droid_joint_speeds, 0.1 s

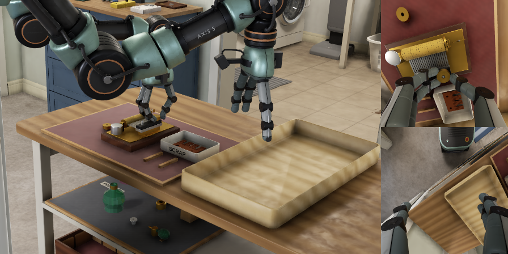R joints 30 -10 87 -10 -117 -89, 564 -184 257, 0 1 -100, 0 100 1, 126, tips 0 -75 146, 12 74 147, -12 74 147. L joints 12 14 78 14 -90 -167, 491 326 78, 0 0 -100, 96 27 0, 18, tips 0 18 145, 12 -19 147, -12 -15 146. Torso joints 889. Base. Camera 124 -1253 693, 26 89 -37, 96 -27 4

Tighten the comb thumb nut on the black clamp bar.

[0.00, 0.00, 0.00, 0.00, 0.00, 0.00, 0.00, 0.000, 0.000, 0.000, 0.000, 0.000, 0.000, 0.000, 0.000, 0.000, 0.00, 0.00, 0.00, 0.00, 0.00, 0.00, 0.82, 0.000, 0.016, 0.001, 0.000, -0.016, 0.000, 0.000, -0.017, 0.000, 0.000, 0.000, 0.000, 0.00]
